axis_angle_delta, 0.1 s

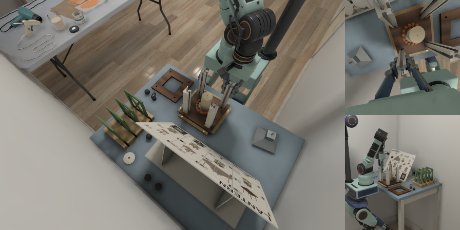R 262 108 141, -1 0 -100, 0 -100 0, 23. Base. Camera 692 204 698, -33 -33 -88, -63 78 -6

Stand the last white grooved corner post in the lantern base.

position: -0.1 0.1 -0.5; rotation: 0.84 -0.53 -0.08 0.3; gripper: 1.2
base: 0.0 0.0 0.0
